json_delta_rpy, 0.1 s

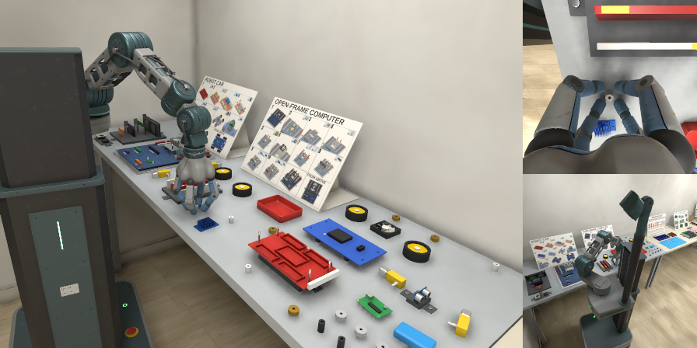R -245 -365 19, 0 0 -100, -57 -82 0, 28, tips 0 -24 157, 24 0 157, 0 24 157, -23 0 157. Base. Camera -1236 -57 558, 82 -43 -39, -45 -89 5

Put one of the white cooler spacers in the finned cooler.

{"arm": {"grip": 0.13, "thumb": {"thumb_x": 0.0, "thumb_y": 2.6, "thumb_z": 0.0}, "index": {"index_x": -2.5, "index_y": 0.0, "index_z": 0.0}, "middle": {"middle_x": 0.0, "middle_y": -2.2, "middle_z": -0.1}, "ring": {"ring_x": 2.5, "ring_y": 0.0, "ring_z": 0.0}}}
